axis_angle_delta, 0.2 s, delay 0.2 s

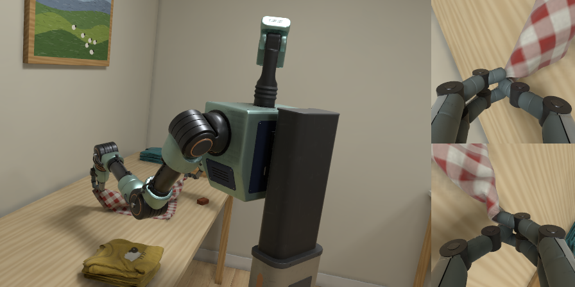R 719 -289 108, 63 13 -76, 77 3 64, 0, tips 0 2 140, 12 2 145, -12 2 144. L 720 171 108, 63 -20 -75, -77 3 -64, 0, tips 0 3 142, 12 -5 145, -12 -2 144. Base. Camera -726 885 646, 72 -66 -19, -65 -75 12

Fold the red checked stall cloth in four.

right position: 1.6 0.0 -1.4; rotation: -0.29 -0.86 -0.41 0.2; thumb: 0.0 1.4 -0.8; index: 0.0 -1.5 -0.8; middle: 0.0 -1.5 -0.8
left position: 1.5 -0.1 -1.4; rotation: 0.62 0.11 0.78 0.3; thumb: 0.0 -1.7 -1.0; index: 0.0 1.5 -0.8; middle: 0.0 1.4 -0.8
base: 0.0 0.0 0.0
